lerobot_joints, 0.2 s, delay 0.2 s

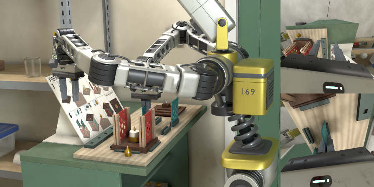R joints 112 27 -115 114 -78 69 -12, 370 -75 934, 0 0 -100, 100 5 0, 2. L joints 104 38 -86 75 97 -105 116, 520 234 1075, 0 0 -100, 98 -22 0, 45. Torso joints 393. Base. Camera -365 1546 1440, 41 -88 -23, -91 -42 -4
{"right_j1.pos": 111.6, "right_j2.pos": 26.8, "right_j3.pos": -114.7, "right_j4.pos": 114.3, "right_j5.pos": -77.6, "right_j6.pos": 69.4, "right_j7.pos": -11.7, "right_grip.pos": 2, "left_j1.pos": 103.7, "left_j2.pos": 38.1, "left_j3.pos": -85.9, "left_j4.pos": 74.9, "left_j5.pos": 97.2, "left_j6.pos": -104.8, "left_j7.pos": 115.6, "left_grip.pos": 40, "t1.pos": 393.4, "forward.pos": 0.0, "left.pos": 0.0, "turn_left.pos": 0.0}

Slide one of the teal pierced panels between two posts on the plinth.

{"right_j1.pos": 112.8, "right_j2.pos": 27.1, "right_j3.pos": -113.4, "right_j4.pos": 114.0, "right_j5.pos": -75.7, "right_j6.pos": 71.0, "right_j7.pos": -12.2, "right_grip.pos": 0, "left_j1.pos": 103.7, "left_j2.pos": 38.1, "left_j3.pos": -85.9, "left_j4.pos": 75.0, "left_j5.pos": 97.2, "left_j6.pos": -104.8, "left_j7.pos": 115.6, "left_grip.pos": 40, "t1.pos": 393.4, "forward.pos": -0.1, "left.pos": 0.0, "turn_left.pos": 0.0}
